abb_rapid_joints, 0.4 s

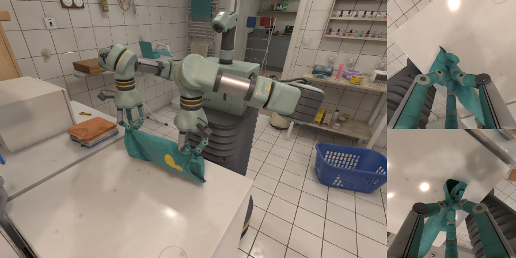R joints 107 30 -88 95 -116 123 24, 495 -133 996, -1 0 -100, -100 0 1, 2, tips 0 -10 143, 7 4 143, -8 4 143. L joints 106 29 -85 95 -120 125 25, 496 124 998, 1 0 -100, 100 1 1, 3, tips 0 10 143, 8 -5 143, -7 -5 143. Torso joints 259. Base. Camera 905 396 1368, -73 -46 -51, -55 83 2
T_ROB_R: MoveAbsJ [107.4,29.9,-88.1,95.3,-116.4,122.8,24.2], vmax, fine, tool0;
T_ROB_R: g_MoveTo 2.2;
T_ROB_R: Set_thumb [0.0,-10.0,143.5];
T_ROB_R: Set_index [7.0,4.2,142.9];
T_ROB_R: Set_middle [-8.1,4.2,143.5];
T_ROB_L: MoveAbsJ [105.6,28.7,-85.0,95.0,-119.7,125.5,24.6], vmax, fine, tool0;
T_ROB_L: g_MoveTo 2.7;
T_ROB_L: Set_thumb [0.0,10.0,143.3];
T_ROB_L: Set_index [8.1,-5.0,143.3];
T_ROB_L: Set_middle [-7.2,-4.6,142.6];
Set_torso [258.6];
Set_base [0.0,0.0,0.0];

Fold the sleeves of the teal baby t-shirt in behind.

T_ROB_R: MoveAbsJ [103.8,27.3,-90.6,86.8,-118.4,118.6,19.8], vmax, fine, tool0;
T_ROB_R: g_MoveTo 17.9;
T_ROB_R: Set_thumb [0.0,9.8,130.7];
T_ROB_R: Set_index [-17.7,-9.9,122.0];
T_ROB_R: Set_middle [17.9,-10.7,121.5];
T_ROB_L: MoveAbsJ [102.3,26.1,-87.7,86.4,-121.6,121.0,20.1], vmax, fine, tool0;
T_ROB_L: g_MoveTo 15.8;
T_ROB_L: Set_thumb [0.0,-9.2,131.4];
T_ROB_L: Set_index [-16.7,10.0,122.2];
T_ROB_L: Set_middle [16.7,9.4,122.6];
